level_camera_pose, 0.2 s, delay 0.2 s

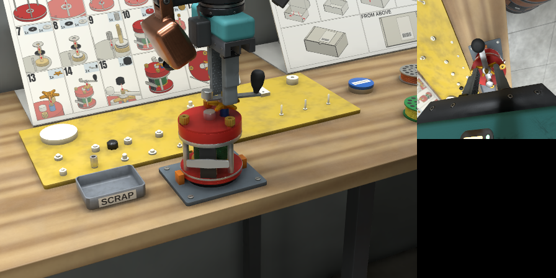R 10 375 890, 0 100 0, 41 0 -91, 32. Base. Camera 515, -1 45 89, 100 3 0
R502594473500600500541500409032 B500500500

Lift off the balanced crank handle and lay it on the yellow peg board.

R503594473500600500541500409012
